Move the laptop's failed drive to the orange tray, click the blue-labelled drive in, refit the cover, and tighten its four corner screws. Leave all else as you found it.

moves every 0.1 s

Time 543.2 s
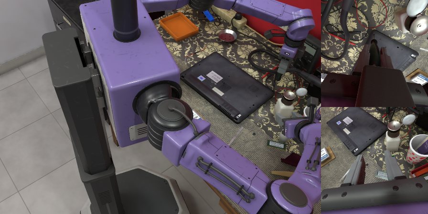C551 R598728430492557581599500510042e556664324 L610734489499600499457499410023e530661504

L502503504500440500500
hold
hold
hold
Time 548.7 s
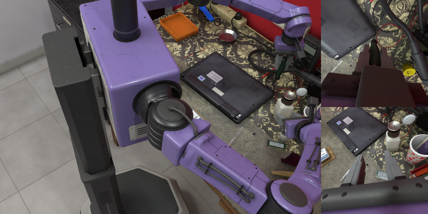C551 R598728430492557581599500510042e556664324 L609734492500600499600500504023e529660508

L495502499500416500500
L495502498500416500500
L496502497500416500500
L497502496500416500500
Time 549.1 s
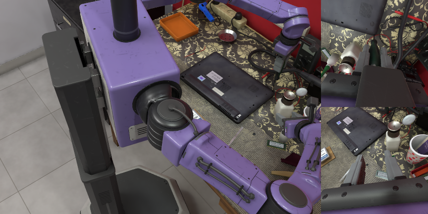C551 R598728430492557581599500510042e556664324 L607734491500600500560500580023e528658510

L498502496500416500500
L499502495500416500500
L500502495500416500500
L502502495500416500500
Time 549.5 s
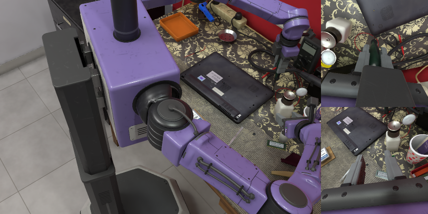C551 R598728430492557581599500510042e556664324 L607734489500600500475500597023e528658510

L503502495500416500500
L504502496500416500500
L505502497500416500500
L505502498500416500500
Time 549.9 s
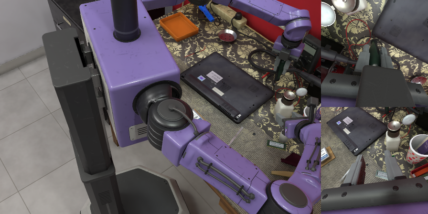C551 R598728430492557581599500510042e556664324 L608734488500600500409500542023e529659508

L506502499500416500500
L506502500501416500500
L506502502500416500500
L505502503500416500500
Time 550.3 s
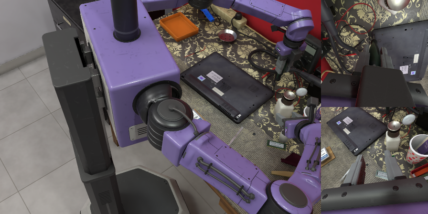C551 R598728430492557581599500510042e556664324 L609734488499600500406499466023e530660506

L505502504500416500500
L504502505501416500500
L503502505501420500500
L502502504501441500500
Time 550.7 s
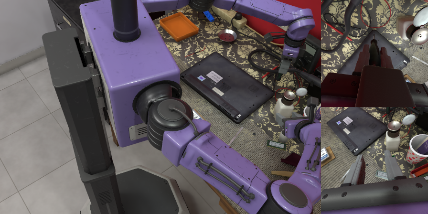C551 R598728430492557581599500510042e556664324 L611734489500600499476499403023e530662504

L501502503500465500500
hold
L501502502500494500500
hold
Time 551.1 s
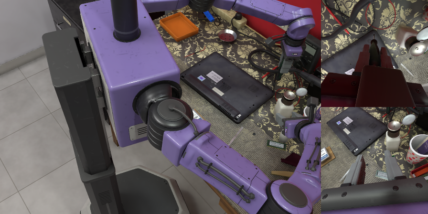C551 R598728430492557581599500510042e556664324 L611734490500600499497499400023e530662504

hold
L500502500
hold
hold
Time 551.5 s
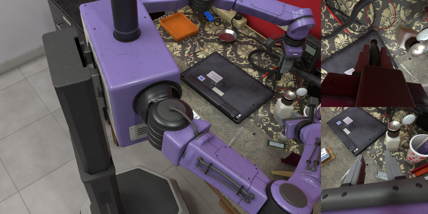C551 R598728430492557581599500510042e556664324 L611734489500600499498499400023e530662504

hold
hold
L500500501
L500497501500505500500
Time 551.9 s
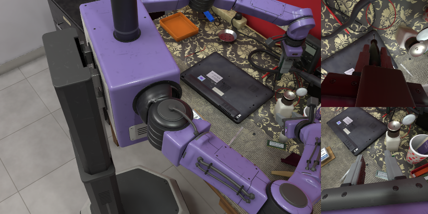C551 R598728430492557581599500510042e556664324 L611734489500600499498499400023e530662504

L500497499500525500500
L499497498500549500500
L497498496500569500500
L496499496500578499500
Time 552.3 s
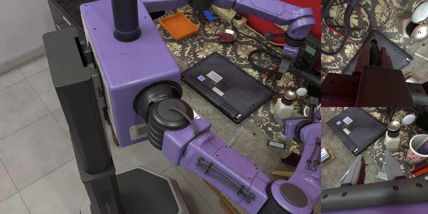C551 R598728430492557581599500510042e556664324 L610733489499600499451499413023e530661504

L495499496500582499500
Re500501500 L495500498500583499500e498492506
L495500498500583500500
L495499500500583500500
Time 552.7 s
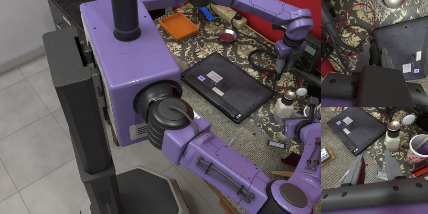C551 R598728430491558581599500510042e556664324 L609733488500600500402500482023e529659507

L494499501500583500500
L494500502500584499500
L495500504500584499500
L496500504500584499500
